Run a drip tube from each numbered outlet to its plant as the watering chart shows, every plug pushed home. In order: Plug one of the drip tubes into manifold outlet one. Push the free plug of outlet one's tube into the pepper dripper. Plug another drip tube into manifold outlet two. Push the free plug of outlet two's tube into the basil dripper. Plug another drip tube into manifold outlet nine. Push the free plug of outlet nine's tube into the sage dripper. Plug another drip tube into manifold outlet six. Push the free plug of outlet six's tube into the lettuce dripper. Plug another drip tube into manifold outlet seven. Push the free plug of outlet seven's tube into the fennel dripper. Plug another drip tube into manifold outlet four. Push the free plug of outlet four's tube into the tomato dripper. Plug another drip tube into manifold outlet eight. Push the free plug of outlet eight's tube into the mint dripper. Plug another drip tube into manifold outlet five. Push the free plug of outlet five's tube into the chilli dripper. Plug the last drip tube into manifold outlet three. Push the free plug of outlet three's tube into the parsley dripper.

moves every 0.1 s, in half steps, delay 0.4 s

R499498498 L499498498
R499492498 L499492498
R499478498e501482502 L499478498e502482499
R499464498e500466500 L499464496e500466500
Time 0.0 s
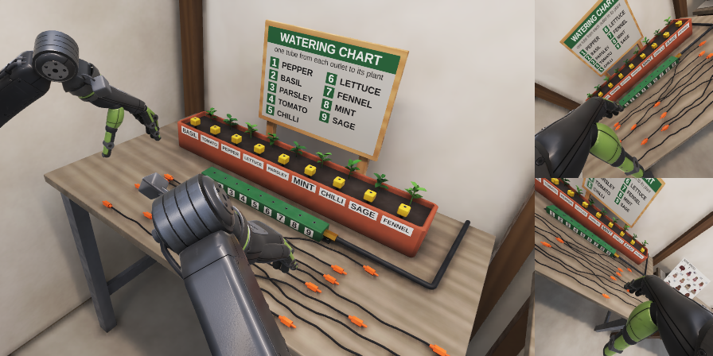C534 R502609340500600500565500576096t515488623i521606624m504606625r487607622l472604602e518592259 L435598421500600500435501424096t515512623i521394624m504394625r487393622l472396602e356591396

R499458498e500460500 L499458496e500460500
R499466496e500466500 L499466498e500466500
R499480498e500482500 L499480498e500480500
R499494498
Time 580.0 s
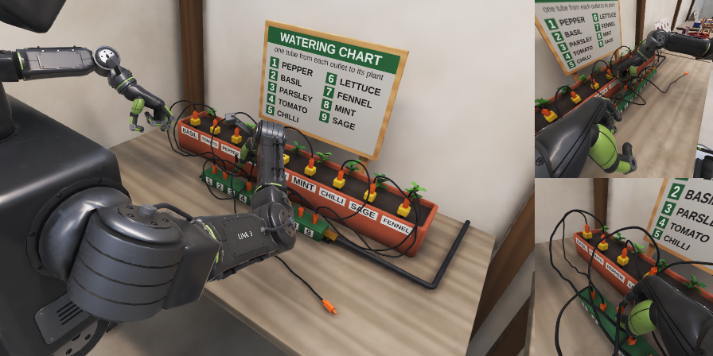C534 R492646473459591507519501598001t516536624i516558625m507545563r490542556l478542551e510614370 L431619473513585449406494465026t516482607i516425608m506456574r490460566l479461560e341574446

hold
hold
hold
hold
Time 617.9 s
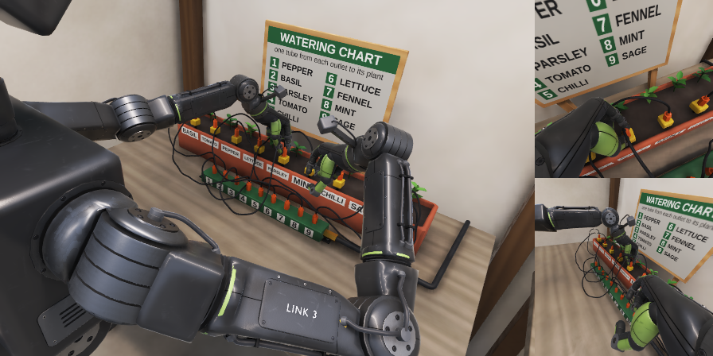C534 R532610409456590504500496600026t516519607i516575608m506543574r490540566l479539560e544605318 L523630483528591468442490419000t509461623i519442626m507455563r490457556l478458551e430592437

L496498500t507499499i498504497m500501505r500502504l501501503
L496496500t505513501i495490500m500502508r500502508l501502507
L492494501t505516501i498486500m500500506r500502508l500502505
L486484503t503517500i497484500m500500503l500501503
L480474504t501509500i499491500m500500502r500501503l500500502
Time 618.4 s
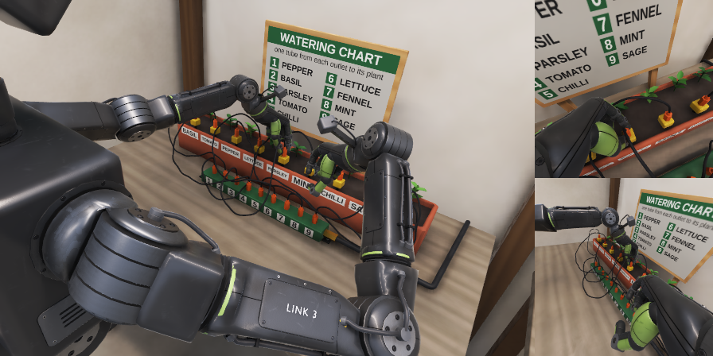C534 R532610409456590504500496600026t516519607i516575608m506543574r490540566l479539560e544605318 L523630483528591469442490419000t510462623i519442626m507455563r490457556l478458551e431592437

L471458507503500503500i499497500m500500504
L464444507505500509500t500499500i500501500
L459430505510500513500l500500501
L455422500512500519500l500500501
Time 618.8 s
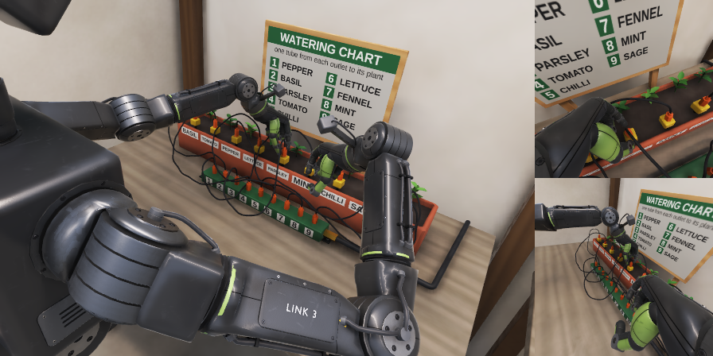C534 R532610409456590504500496600026t516519607i516575608m506543574r490540566l479539560e544605318 L521628484528591469442490419022t515479624i515427625m507456570r490459565l478461557e429592439

L454414497514500520500
L451414491514502520500
L449424479511502517500e479464517
L448438465508500514500
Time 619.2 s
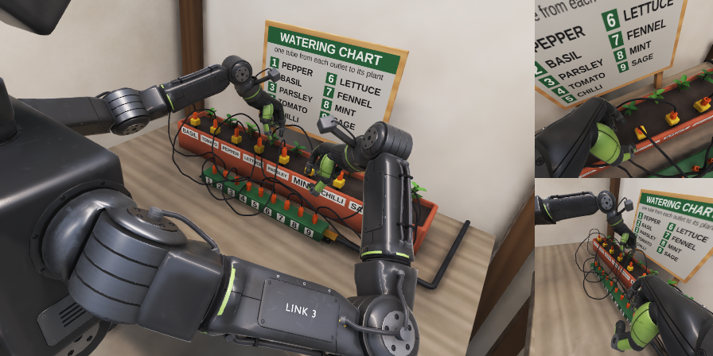C534 R532610409456590504500496600026t516519607i516575608m506543574r490540566l479539560e544605318 L513616486522594474443491418022t515479624i515427625m507456574r490460566l478460558e424588443

L447456448505500509500
L449472436
L452480431499500503500
L455482434
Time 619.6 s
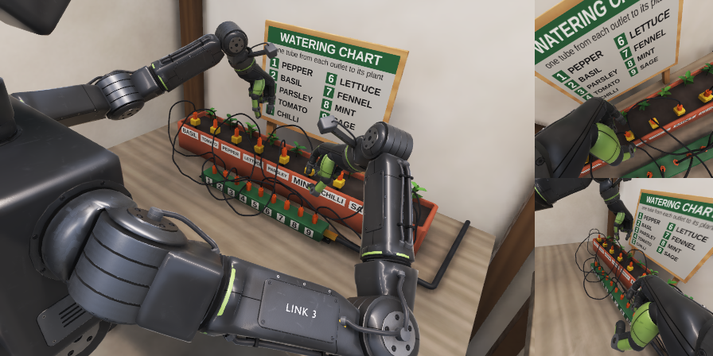C534 R532610409456590504500496600026t516519607i516575608m506543574r490540566l479539560e544605318 L503599483509598484444491417022t515479624i515427625m507456574r490460566l478460559e419581447

L464488447
L478492466
L489496483
hold
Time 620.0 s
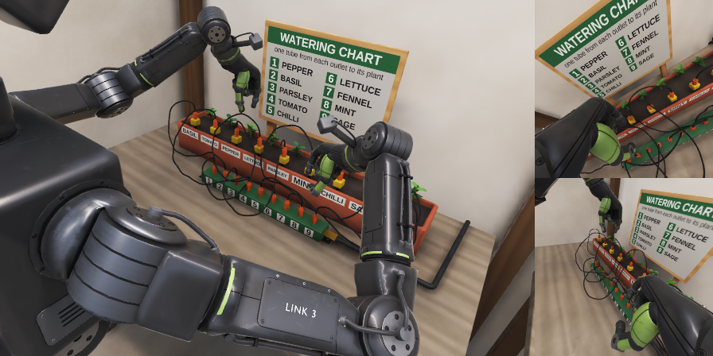C534 R532610409456590504500496600026t516519607i516575608m506543574r490540566l479539560e544605318 L492593470506599486445492417022t515479624i515427625m507456574r490460566l478460559e412586450

hold
hold
hold
hold
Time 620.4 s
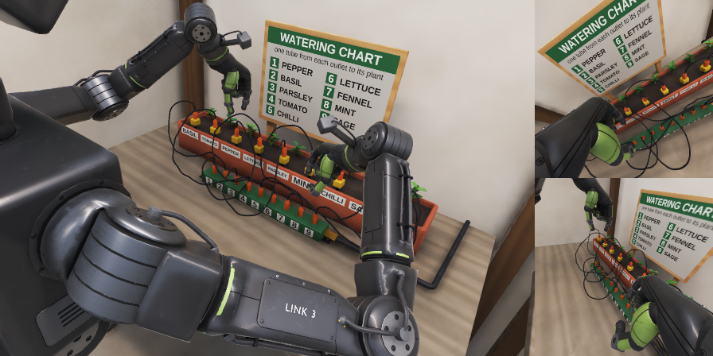C534 R532610409456590504500496600026t516519607i516575608m506543574r490540566l479539560e544605318 L489591464506599486445491417022t515479624i515427625m507456574r490460566l478460559e411587450

hold
hold
hold
hold
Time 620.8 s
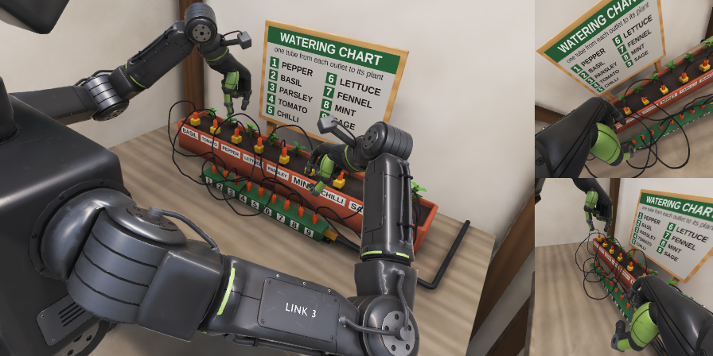C534 R532610409456590504500496600026t516519607i516575608m506543574r490540566l479539560e544605318 L489591464505599485445491417022t515479624i515427625m507456574r490460566l478460559e411587450

L496498500
hold
hold
hold
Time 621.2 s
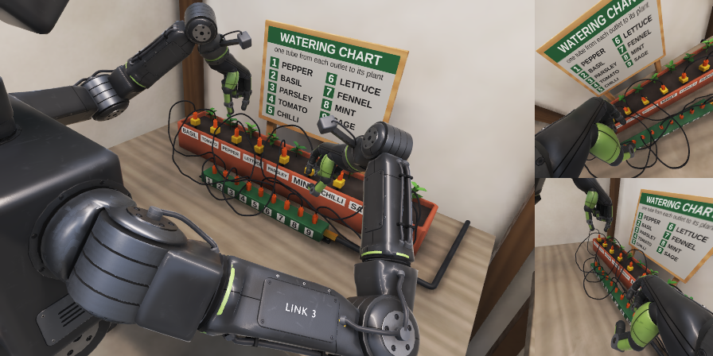C534 R532610409456590504500496600026t516519607i516575608m506543574r490540566l479539560e544605318 L489591464505599485445491417022t515479624i515427625m507456574r490460566l478460559e411587450

hold
hold
hold
hold
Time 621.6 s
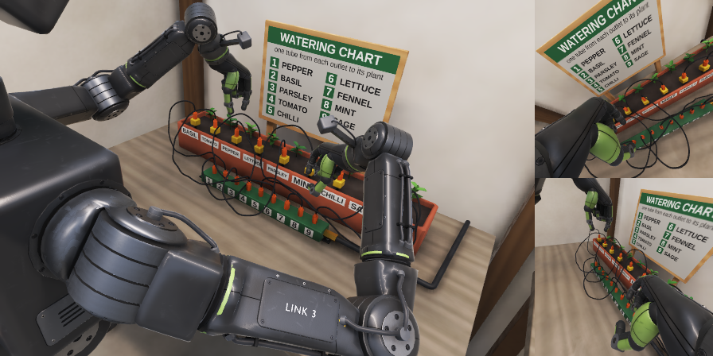C534 R532610409456590504500496600026t516519607i516575608m506543574r490540566l479539560e544605318 L489591464505599485445491417022t515479624i515427625m507456574r490460566l478460559e411587450

done
